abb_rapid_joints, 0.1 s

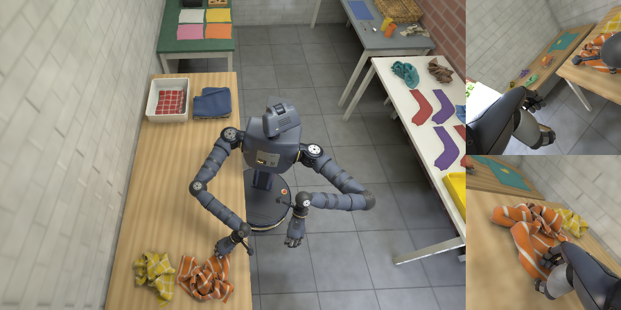R joints 82 19 -94 85 45 -98 114, 618 -106 15, 7 -3 -100, 68 -73 7, 27, tips 15 28 123, 21 69 125, 4 71 125, -13 71 122, -28 73 109. L joints 98 54 -78 127 65 -88 70, 497 177 203, 8 0 -100, -100 1 -8, 52, tips 15 -13 124, 21 -80 125, 4 -81 125, -13 -80 122, -27 -82 110. Torso joints 588. Base. Camera 856 7 1423, -51 -14 -85, -26 97 -1
T_ROB_R: MoveAbsJ [82.3,18.6,-94.4,85.3,45.4,-98.2,114.4], vmax, fine, tool0;
T_ROB_R: g_MoveTo 27.0;
T_ROB_R: Set_thumb [15.5,28.1,123.1];
T_ROB_R: Set_index [20.7,69.5,124.7];
T_ROB_R: Set_middle [4.3,70.7,124.8];
T_ROB_R: Set_ring [-12.7,70.7,122.0];
T_ROB_R: Set_little [-27.8,72.8,109.3];
T_ROB_L: MoveAbsJ [97.6,53.8,-78.0,126.5,64.8,-88.4,70.3], vmax, fine, tool0;
T_ROB_L: g_MoveTo 52.2;
T_ROB_L: Set_thumb [14.7,-13.2,124.4];
T_ROB_L: Set_index [21.0,-80.1,125.0];
T_ROB_L: Set_middle [3.9,-80.7,124.9];
T_ROB_L: Set_ring [-12.6,-80.4,121.8];
T_ROB_L: Set_little [-27.0,-82.4,109.6];
Set_torso [587.8];
Set_base [0.0,0.0,0.0];

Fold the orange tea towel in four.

T_ROB_R: MoveAbsJ [82.2,18.5,-94.5,85.3,45.2,-98.4,114.6], vmax, fine, tool0;
T_ROB_R: g_MoveTo 0.0;
T_ROB_R: Set_thumb [17.4,50.9,115.5];
T_ROB_R: Set_index [20.7,57.2,121.7];
T_ROB_R: Set_middle [4.3,63.0,122.8];
T_ROB_R: Set_ring [-12.7,66.2,122.0];
T_ROB_R: Set_little [-27.8,68.3,109.3];
T_ROB_L: MoveAbsJ [97.7,53.9,-77.9,126.6,64.8,-88.4,70.3], vmax, fine, tool0;
T_ROB_L: Set_thumb [14.9,-13.7,124.3];
T_ROB_L: Set_index [21.0,-80.3,125.0];
T_ROB_L: Set_middle [3.9,-80.7,124.8];
T_ROB_L: Set_ring [-12.6,-80.6,121.8];
T_ROB_L: Set_little [-27.0,-82.6,109.5];
Set_base [0.1,0.0,0.0];
